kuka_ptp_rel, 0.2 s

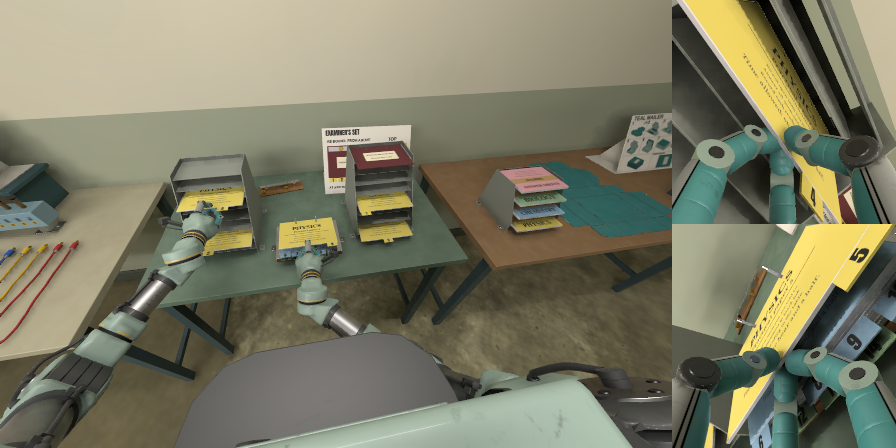R joints 16 -2 -45 81 -38 -57 -96, 592 8 81, 95 0 -30, -30 1 -95, 5, tips 0 -12 145, 8 6 146, -7 6 146. L joints 32 37 -40 84 -15 -33 -99, 715 317 202, 99 0 -16, 16 1 99, 0, tips 0 8 146, 5 -5 146, -5 -5 146. Torso joints 483. Base. Head -9 47. Camera 104 -11 719, 67 -11 -73, -16 -99 0

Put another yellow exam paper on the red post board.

R: PTP_REL {A1 -1.71, A2 0.40, A3 -0.25, A4 2.56, A5 -0.03, A6 -1.06, A7 -0.53}
R: GRIP(14.7)
R: SET_thumb({thumb_x 0.0, thumb_y -6.5, thumb_z 0.6})
R: SET_index({index_x 6.3, index_y 3.6, index_z 0.1})
R: SET_middle({middle_x -7.3, middle_y 3.2, middle_z 0.1})
L: PTP_REL {A1 -2.98, A2 -0.08, A3 1.60, A4 1.38, A5 -10.33, A6 1.18, A7 7.27}
L: GRIP(42.7)
L: SET_middle({middle_x -0.7, middle_y -0.9, middle_z 0.9})
